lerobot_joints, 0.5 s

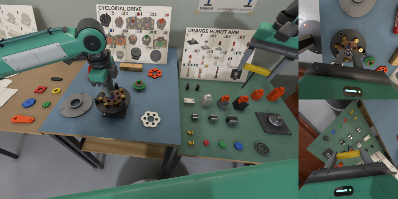R joints 122 76 -94 124 -68 108 -87, 408 -376 237, 1 1 -100, 67 74 1, 71. L joints 92 33 -83 113 95 -97 -24, 502 93 121, 0 0 -100, 97 -24 0, 29. Torso joints 505. Base. Camera 130 -12 491, 63 -9 -77, -14 -99 0
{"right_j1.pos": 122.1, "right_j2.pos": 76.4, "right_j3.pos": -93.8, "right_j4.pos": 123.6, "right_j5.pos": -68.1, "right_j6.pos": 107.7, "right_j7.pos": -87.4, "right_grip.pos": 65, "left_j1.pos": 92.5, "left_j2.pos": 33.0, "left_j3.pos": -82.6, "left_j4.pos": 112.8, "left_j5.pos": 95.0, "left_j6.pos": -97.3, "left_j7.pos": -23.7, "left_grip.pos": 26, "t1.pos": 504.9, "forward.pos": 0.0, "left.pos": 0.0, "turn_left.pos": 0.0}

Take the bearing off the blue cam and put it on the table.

{"right_j1.pos": 122.2, "right_j2.pos": 76.3, "right_j3.pos": -93.7, "right_j4.pos": 123.5, "right_j5.pos": -68.0, "right_j6.pos": 107.8, "right_j7.pos": -87.4, "right_grip.pos": 56, "left_j1.pos": 92.7, "left_j2.pos": 31.5, "left_j3.pos": -83.2, "left_j4.pos": 105.8, "left_j5.pos": 94.2, "left_j6.pos": -97.4, "left_j7.pos": -29.2, "left_grip.pos": 0, "t1.pos": 503.4, "forward.pos": 0.0, "left.pos": 0.0, "turn_left.pos": 0.0}
